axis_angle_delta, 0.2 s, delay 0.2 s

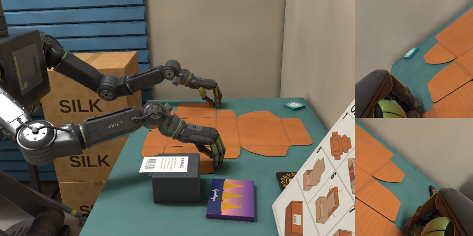R 721 -230 793, 36 -1 -93, 93 0 36, 0, tips 14 57 118, 22 48 125, 3 49 125, -12 47 122, -28 50 109. L 722 219 793, 36 -1 -93, -93 0 -36, 0, tips 13 -49 121, 21 -52 126, 5 -52 125, -12 -51 122, -28 -53 109. Base. Camera 720 -1142 1297, -10 92 -38, 99 9 -5

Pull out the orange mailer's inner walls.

right position: -5.8 0.0 -0.6; rotation: -0.01 0.99 -0.11 0.8; thumb: 0.0 -1.4 0.6; index: 0.1 0.0 -0.1; middle: 0.0 -0.1 0.0; ring: 0.0 -0.1 0.0; little: 0.0 -0.1 0.0
left position: -5.8 0.0 -0.5; rotation: -0.12 0.99 0.07 0.8; gripper: 0.0; thumb: 0.2 -0.5 -0.3; index: 0.0 0.8 -0.3; middle: -0.1 0.5 -0.2; ring: 0.0 -0.1 0.0; little: 0.0 0.0 0.0
base: 0.0 0.0 0.0
